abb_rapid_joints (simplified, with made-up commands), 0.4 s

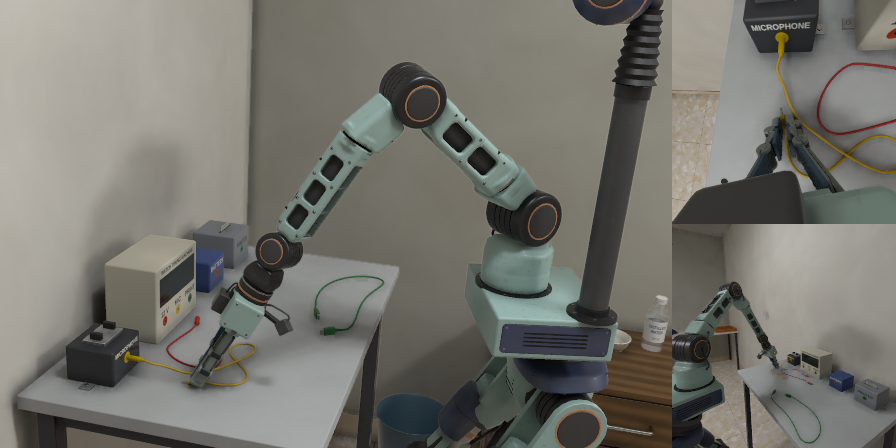R joints -27 45 -14 106 48 3 -31, 625 140 23, 48 3 -88, 5 -100 0, 8. Torso joints 345. Base. Camera 451 1368 727, -4 -95 -31, -100 3 6
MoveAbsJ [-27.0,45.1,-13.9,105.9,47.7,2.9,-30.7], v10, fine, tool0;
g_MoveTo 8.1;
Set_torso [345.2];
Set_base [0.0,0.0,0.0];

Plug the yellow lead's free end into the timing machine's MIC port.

MoveAbsJ [-31.9,40.3,-22.1,107.6,46.6,8.7,-27.6], v150, fine, tool0;
g_MoveTo 0.0;
